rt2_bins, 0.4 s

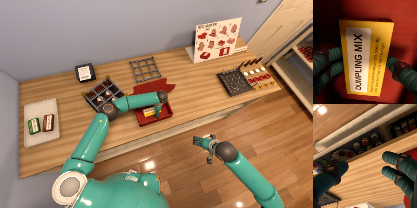R 423 -217 230, 31 8 -95, -26 97 0, 46, tips 0 -32 145, 12 32 147, -12 32 147. L 553 109 22, -4 14 -99, -74 -67 -7, 57, tips 0 37 145, 12 -37 147, -12 -37 147. Base. Camera 191 20 974, 40 8 -91, 38 -92 8

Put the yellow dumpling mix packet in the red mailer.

0 128 128 128 128 128 128 162 128 128 128 128 128 128 128 128 128 128 128 128 128 128 128 112 128 134 128 128 125 128 128 125 128 128 128 128
